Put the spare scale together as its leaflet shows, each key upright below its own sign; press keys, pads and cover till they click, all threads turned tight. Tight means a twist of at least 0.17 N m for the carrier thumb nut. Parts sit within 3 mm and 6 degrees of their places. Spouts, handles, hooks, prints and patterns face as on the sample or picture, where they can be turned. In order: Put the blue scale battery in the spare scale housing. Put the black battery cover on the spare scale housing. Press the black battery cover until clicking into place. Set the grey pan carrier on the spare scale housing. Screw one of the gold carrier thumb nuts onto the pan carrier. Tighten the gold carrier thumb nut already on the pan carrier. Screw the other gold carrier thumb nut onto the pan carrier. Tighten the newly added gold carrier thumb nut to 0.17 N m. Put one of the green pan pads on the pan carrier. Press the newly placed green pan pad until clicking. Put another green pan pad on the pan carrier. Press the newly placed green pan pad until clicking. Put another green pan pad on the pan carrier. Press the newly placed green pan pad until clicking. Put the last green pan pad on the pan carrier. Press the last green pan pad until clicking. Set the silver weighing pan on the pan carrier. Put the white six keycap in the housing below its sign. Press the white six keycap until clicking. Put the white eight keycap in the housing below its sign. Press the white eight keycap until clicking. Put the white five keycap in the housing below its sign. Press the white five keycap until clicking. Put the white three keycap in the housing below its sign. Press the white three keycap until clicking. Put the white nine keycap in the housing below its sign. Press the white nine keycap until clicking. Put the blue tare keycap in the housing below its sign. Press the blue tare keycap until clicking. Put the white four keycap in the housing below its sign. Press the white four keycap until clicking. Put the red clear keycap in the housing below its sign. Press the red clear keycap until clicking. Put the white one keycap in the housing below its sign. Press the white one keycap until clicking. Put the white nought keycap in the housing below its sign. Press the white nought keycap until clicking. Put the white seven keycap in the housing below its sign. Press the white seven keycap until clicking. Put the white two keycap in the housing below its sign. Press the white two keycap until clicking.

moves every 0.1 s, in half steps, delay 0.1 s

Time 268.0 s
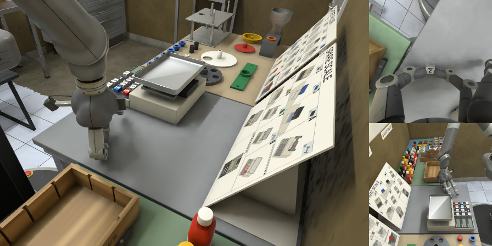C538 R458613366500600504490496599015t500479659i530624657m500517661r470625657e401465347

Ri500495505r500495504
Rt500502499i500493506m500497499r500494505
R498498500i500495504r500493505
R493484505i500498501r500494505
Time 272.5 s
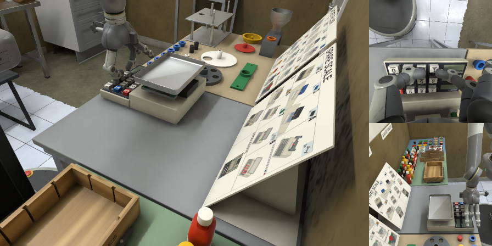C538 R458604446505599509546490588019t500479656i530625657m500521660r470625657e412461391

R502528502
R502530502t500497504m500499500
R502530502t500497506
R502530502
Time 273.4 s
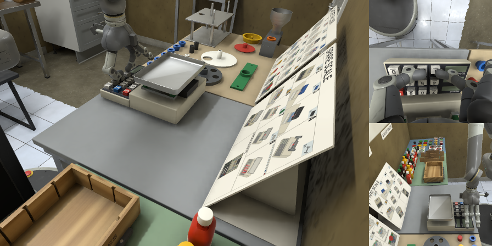C538 R458605446505600508546491588021t500479655i530625657m500522660r470625657e412461391

R479444448502500500500t500465514m500518510
R474428426t500481506m500507506
R477432411498500502500t500502499
R479442397495500505500m500497499
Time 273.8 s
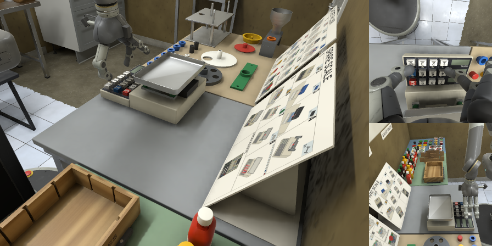C538 R453592434505600508546490588073t500447669i530625657m500543670r470625657e396451383

R481450387495500505500t500510496
R482456383493500505500t500507497
R480458383493500505500
R481458387493500505500
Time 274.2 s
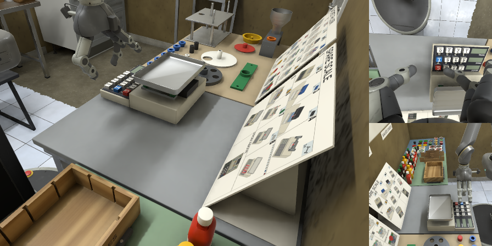C538 R450582409503600504546495589061t500456667i530625657m500541669r470625657e378445380

R483460389
R483468398495500503500
R487488425495500503500
R492506454
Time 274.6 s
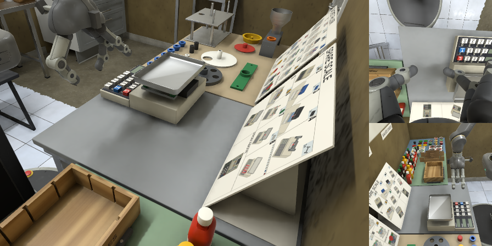C538 R446574386501600501546498589060t500457667i530625657m500541669r470625657e369443383

R496508479
R499502494
hold
hold
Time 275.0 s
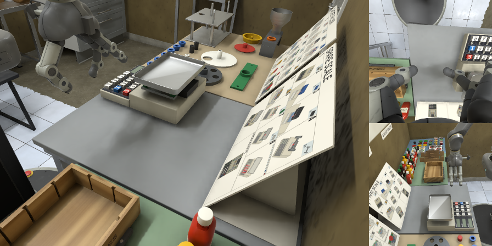C538 R445575382500600501546499589060t500457667i530625657m500541669r470625657e369443382

hold
hold
hold
hold
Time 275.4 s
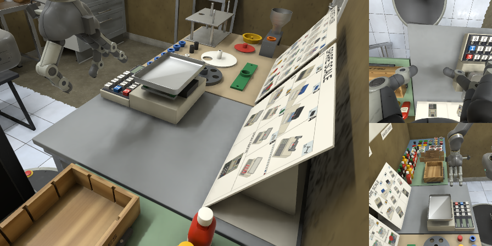C538 R446575382500600500546500589060t500457667i530625657m500541669r470625657e370443382

hold
hold
hold
hold
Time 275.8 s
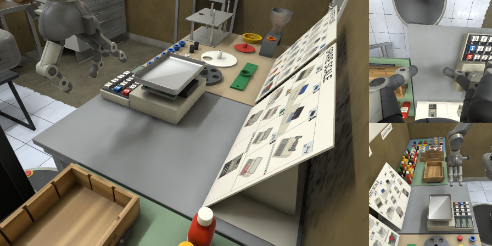C538 R446575382500600500546500589060t500457667i530625657m500541669r470625657e370443382

done
